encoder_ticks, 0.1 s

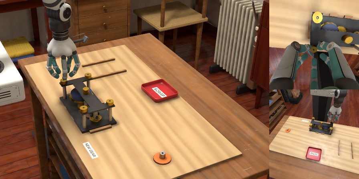R joints -30 22 134 0 24 169, 379 187 898, 0 0 -100, -75 -66 1, 38, tips 0 -27 147, 26 -8 147, 16 22 146, -16 22 147, -26 -8 147. Torso joints 724. Base. Camera -70 -1248 1748, 39 75 -53, 89 -46 1
1704,2300,3572,2049,2323,3967,38,0,-27,147,26,-8,147,16,22,146,-16,22,147,-26,-8,147,724,0,0,2048

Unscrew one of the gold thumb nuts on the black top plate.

1703,2301,3573,2055,2319,3962,38,0,-27,147,26,-9,147,15,22,147,-16,22,147,-26,-9,147,724,0,0,2048
